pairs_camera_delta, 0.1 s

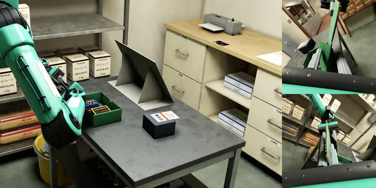R -343 -24 1735, -42 -26 87, 67 -73 10, 2. L -379 -32 1881, 66 51 -55, -67 74 -10, 39. Base. Camera 1763, 6 -91 -42

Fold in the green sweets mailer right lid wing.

R: position x=+0 y=-1 z=+1 rotation rx=+0.4 ry=-0.2 rz=+0.0 grip=-2 | L: position x=-1 y=+1 z=-1 rotation rx=+0.1 ry=+0.1 rz=+0.1 grip=-29
